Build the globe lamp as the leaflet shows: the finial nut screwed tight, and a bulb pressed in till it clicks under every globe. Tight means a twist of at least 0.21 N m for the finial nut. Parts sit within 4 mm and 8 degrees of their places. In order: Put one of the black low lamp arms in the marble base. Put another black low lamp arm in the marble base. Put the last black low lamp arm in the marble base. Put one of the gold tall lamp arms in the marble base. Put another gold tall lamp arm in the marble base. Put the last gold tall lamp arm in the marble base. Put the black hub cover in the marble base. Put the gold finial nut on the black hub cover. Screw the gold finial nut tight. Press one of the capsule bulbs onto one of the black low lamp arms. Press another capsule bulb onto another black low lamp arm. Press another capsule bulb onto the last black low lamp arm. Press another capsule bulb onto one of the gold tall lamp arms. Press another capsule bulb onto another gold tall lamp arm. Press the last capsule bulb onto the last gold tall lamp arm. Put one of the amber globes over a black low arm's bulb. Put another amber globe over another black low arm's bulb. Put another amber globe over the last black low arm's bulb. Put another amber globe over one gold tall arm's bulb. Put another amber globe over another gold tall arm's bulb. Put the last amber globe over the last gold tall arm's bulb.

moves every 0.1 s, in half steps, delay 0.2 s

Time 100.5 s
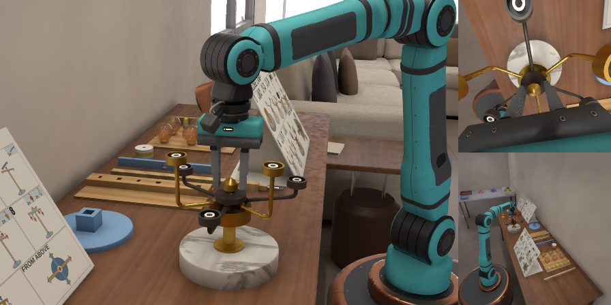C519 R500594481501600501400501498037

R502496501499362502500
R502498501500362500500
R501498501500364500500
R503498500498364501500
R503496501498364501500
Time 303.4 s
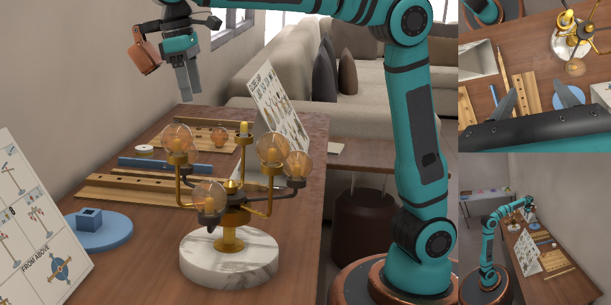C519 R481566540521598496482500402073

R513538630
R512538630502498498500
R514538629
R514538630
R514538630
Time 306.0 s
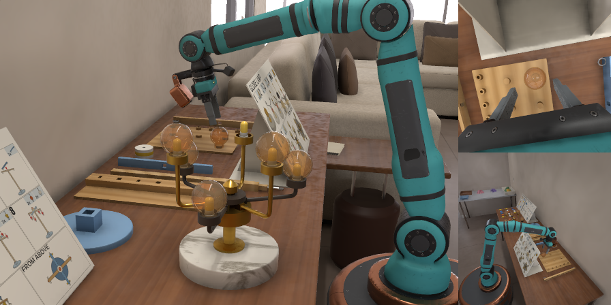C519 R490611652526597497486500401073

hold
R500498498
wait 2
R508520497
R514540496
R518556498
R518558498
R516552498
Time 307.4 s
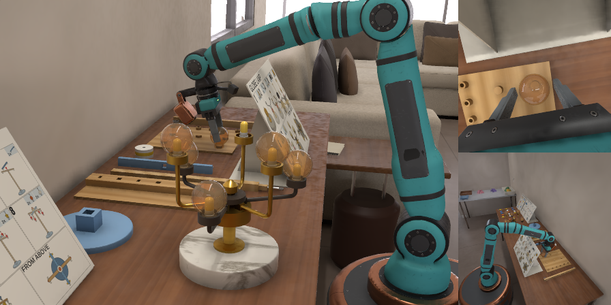C519 R494625651526597497486500401073

hold
hold
hold
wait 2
R502476498
R502450498
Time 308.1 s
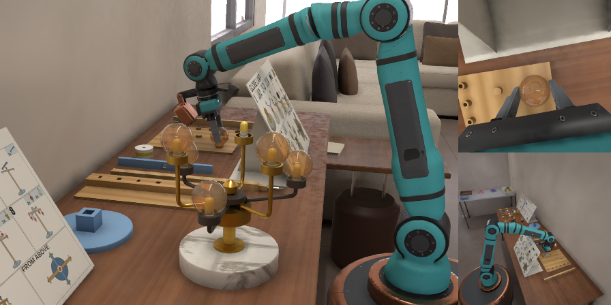C519 R494625651526597497486500401057

R503414494
R504390487
R503374477
R505370465
R507372451
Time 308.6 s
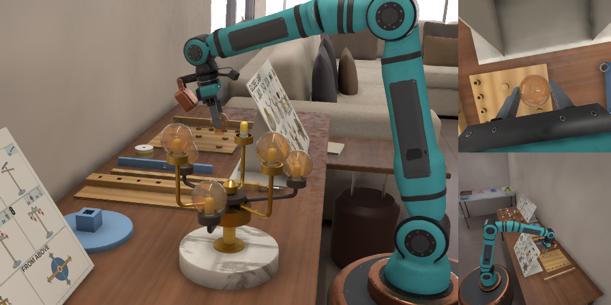C519 R494608649525597497486500401057

R507378436
R507386422
R510394412
R513406401
R513414393
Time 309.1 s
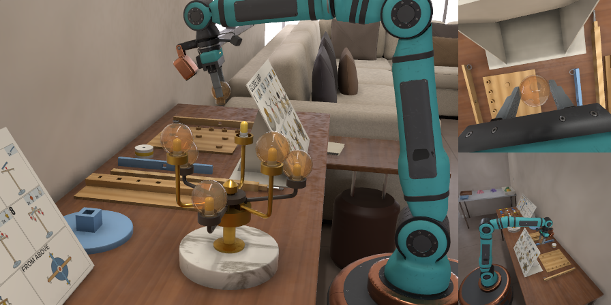C519 R495582635526597497486501401057

R512424385
R512434379
R513442375
R515450373
R514456371
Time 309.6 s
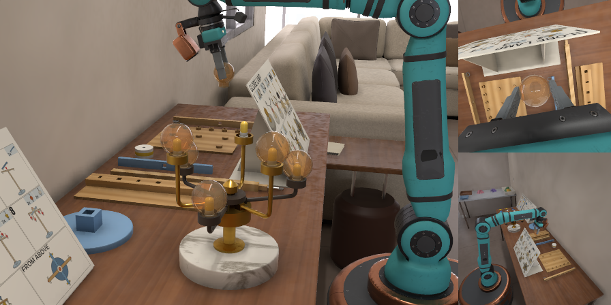C519 R498567611526597497486501401057

R514462369
R516466367
R516472365
R516476365
R514478365
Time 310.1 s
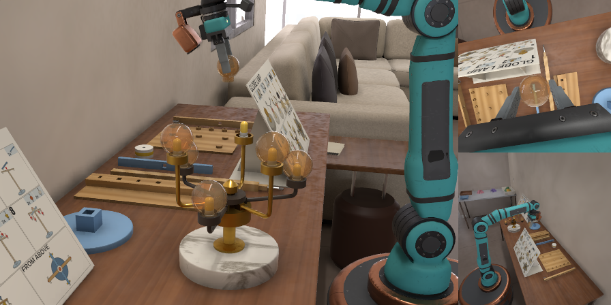C519 R500559583526597497486501401057

R514480365
R514482365
R513484363
R513486363
R515488363
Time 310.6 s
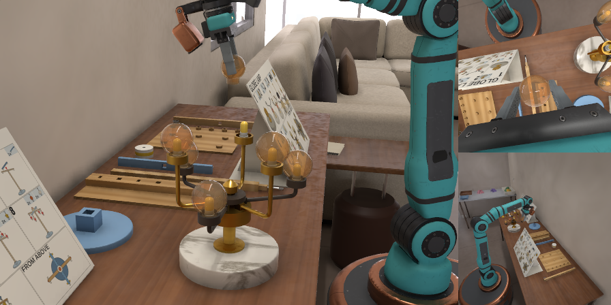C519 R503555554526597497486501401057

R515490363
R516492363
R514498365
R514508365
R515518371
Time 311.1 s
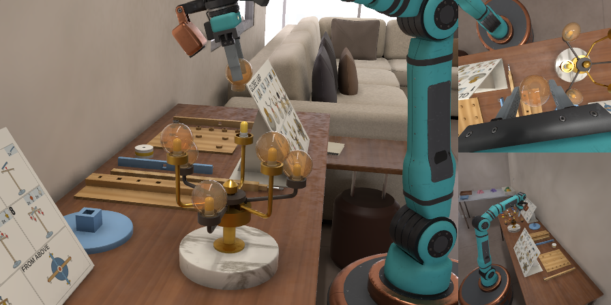C519 R506553525526597497486501401057

R512530399
R509538432
R505530465
hold
hold
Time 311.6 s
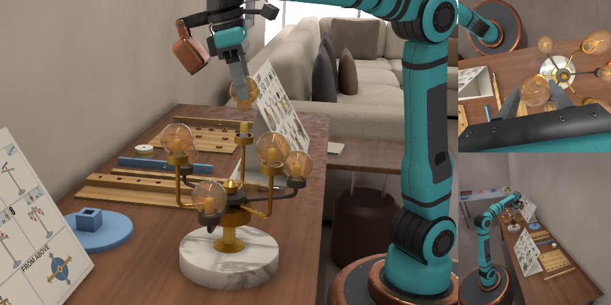C519 R508559505526597497486501401057

hold
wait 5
R505516503
R505534503
R505546503
R502546502
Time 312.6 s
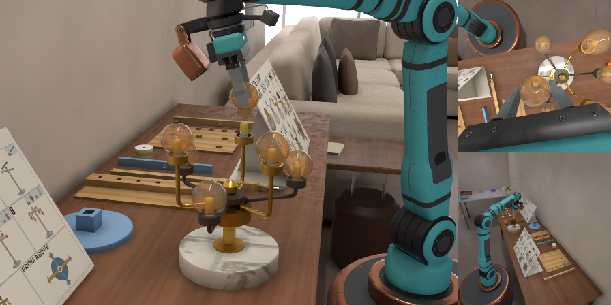C519 R508561504526597497486500401057

R502534502
R502524500
R504516501
R504512499
R502512502
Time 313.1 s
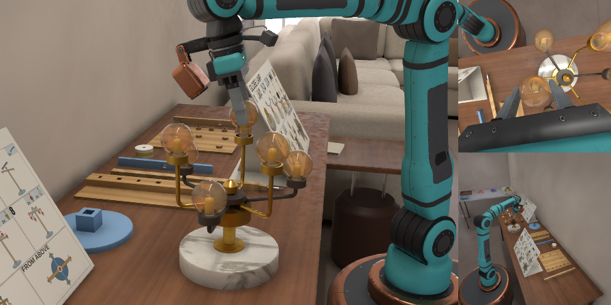C519 R508570505526597497486500401057

R502510502
R502506502
hold
hold
R504498499500502500513
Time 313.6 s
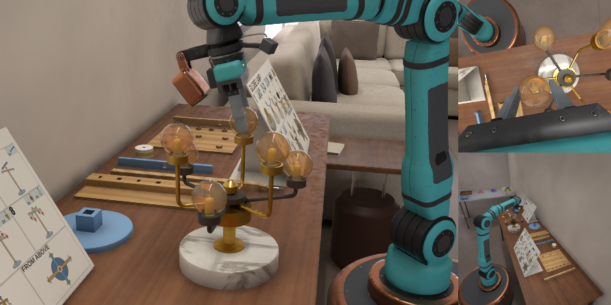C519 R508572505526597497486500401057

hold
hold
R502498502
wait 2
R498478502
R492456503
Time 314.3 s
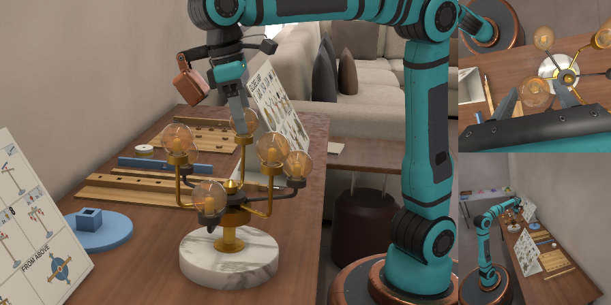C519 R508572505526597496485500401070

R488438502
R488428502500500502507
R499414494501498510500
R514398488503498520503
R527384480504500528500
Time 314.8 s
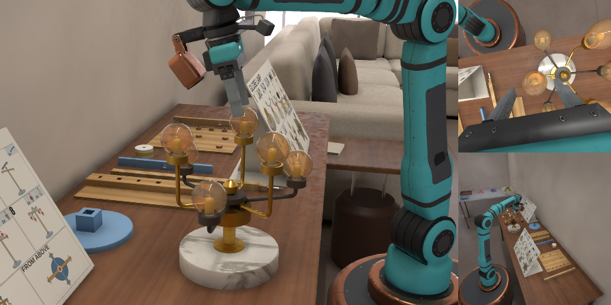C519 R505561505524597497485500401077

R531384477504500532500
R529408478502500530500
R524440482502500526500
R516470488
R509488495501500508500
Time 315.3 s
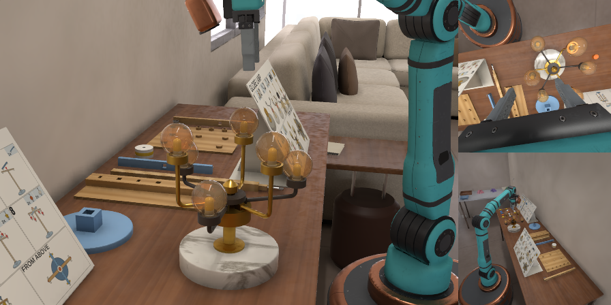C519 R510540500504600499486500401080

hold
hold
hold
hold
hold
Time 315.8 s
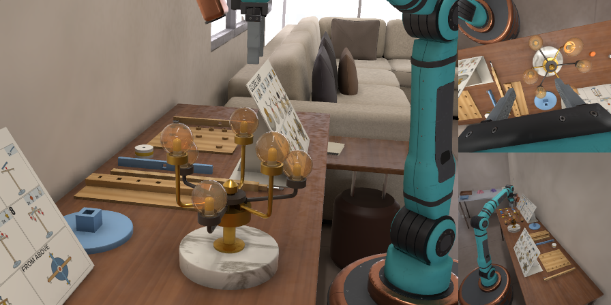C519 R511539499500600500486500401080

hold
hold
hold
hold
hold
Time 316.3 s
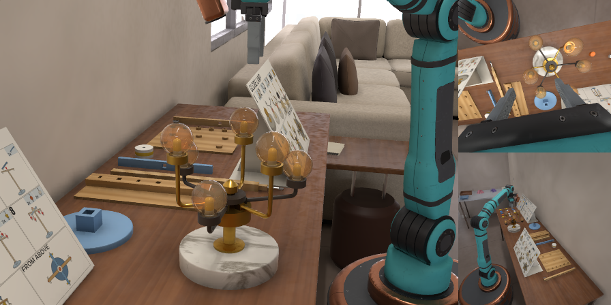C519 R511539499500600500486500401080

done
